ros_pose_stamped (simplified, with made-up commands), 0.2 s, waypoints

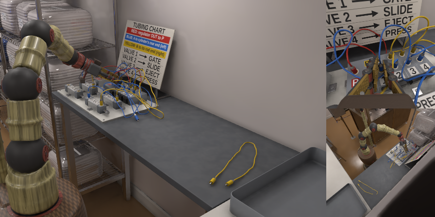R 618 456 89, 82 -18 -54, -22 -98 0, 11. Camera -170 -1027 635, 54 75 -39, 81 -59 0
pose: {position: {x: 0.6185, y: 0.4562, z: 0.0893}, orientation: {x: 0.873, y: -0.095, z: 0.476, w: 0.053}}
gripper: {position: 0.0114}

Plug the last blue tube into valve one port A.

pose: {position: {x: 0.6167, y: 0.4553, z: 0.0744}, orientation: {x: 0.877, y: -0.094, z: 0.469, w: 0.054}}
gripper: {position: 0.0000}
